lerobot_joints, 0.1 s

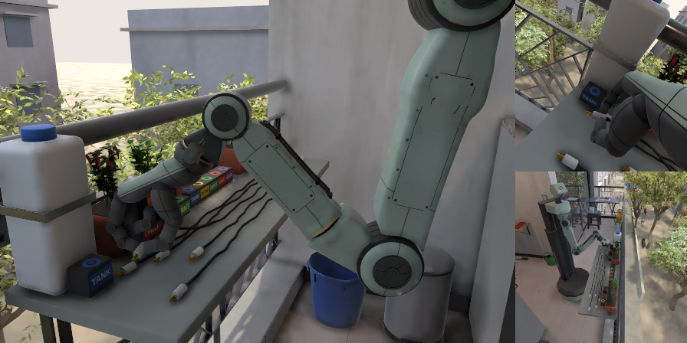R joints -39 3 135 5 -98 15, 403 321 55, -10 19 -98, 87 50 1, 0, tips 24 42 128, 25 68 130, 8 55 75, -14 52 67. Torso joints 536. Base. Camera -155 613 371, 68 -68 -28, -70 -71 0
{"j1.pos": -38.7, "j2.pos": 3.0, "j3.pos": 134.7, "j4.pos": 4.5, "j5.pos": -98.4, "j6.pos": 15.2, "grip.pos": 0, "thumb_x.pos": 23.6, "thumb_y.pos": 41.9, "thumb_z.pos": 128.0, "index_x.pos": 25.1, "index_y.pos": 68.0, "index_z.pos": 130.4, "middle_x.pos": 8.0, "middle_y.pos": 54.6, "middle_z.pos": 74.7, "ring_x.pos": -13.9, "ring_y.pos": 52.5, "ring_z.pos": 66.6, "t1.pos": 536.4, "forward.pos": 0.0, "left.pos": 0.0, "turn_left.pos": 0.0}

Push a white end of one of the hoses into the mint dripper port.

{"j1.pos": -38.6, "j2.pos": 7.1, "j3.pos": 136.3, "j4.pos": 2.4, "j5.pos": -105.4, "j6.pos": 6.4, "grip.pos": 0, "thumb_x.pos": 25.6, "thumb_y.pos": 56.9, "thumb_z.pos": 120.0, "index_x.pos": 27.1, "index_y.pos": 54.0, "index_z.pos": 122.4, "middle_x.pos": 8.0, "middle_y.pos": 54.6, "middle_z.pos": 75.7, "ring_x.pos": -13.9, "ring_y.pos": 51.4, "ring_z.pos": 67.6, "t1.pos": 536.4, "forward.pos": 0.0, "left.pos": 0.0, "turn_left.pos": 0.0}
